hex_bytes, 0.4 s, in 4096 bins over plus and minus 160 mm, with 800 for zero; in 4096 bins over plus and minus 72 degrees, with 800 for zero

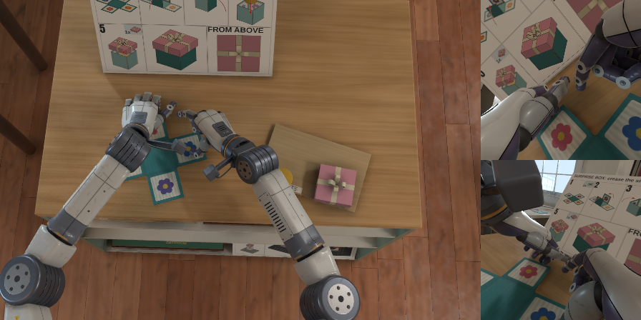R -117 1274 439, -59 80 12, -33 -37 87, 52, tips 17 2 122, 15 95 126, 6 44 74, -10 40 66, -21 39 60. L -204 1295 463, -1 100 7, -5 7 -100, 0, tips 65 -96 80, 23 -81 105, 4 -87 112, -14 -79 106, -31 -69 91. Base. Camera 2023, 1 96 28, 100 -1 0

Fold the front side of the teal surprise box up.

80080080080080080050380080080080080080080080080080080080080080080083088969E800800800FFF80080080080080080080281E7ED800800800800800800800800800
